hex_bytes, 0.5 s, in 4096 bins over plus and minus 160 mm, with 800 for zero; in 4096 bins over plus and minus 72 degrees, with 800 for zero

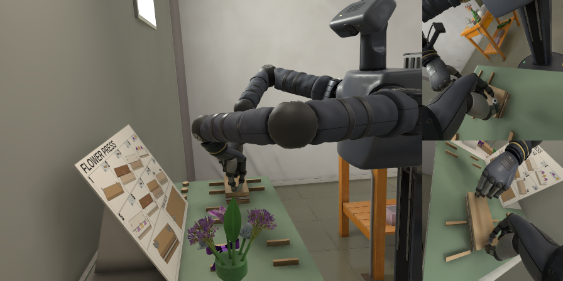R 49 359 1136, 0 100 1, -64 1 -77, 7, tips 15 31 124, 15 63 125, 6 43 74, -10 40 66, -21 39 59. L 49 358 979, 0 100 0, -64 0 -77, 7, tips 15 -31 125, 15 -63 126, 6 -44 74, -10 -40 66, -21 -39 60. Base. Camera 423, -2 21 98, 100 8 0

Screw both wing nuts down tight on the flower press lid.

7FC80B7F57FB811CCDEEF80080080080D8008058008008008008008008008008007FD8037FF7FF7FCCD1F0A800800800800800800800800800800800800800800800800800800
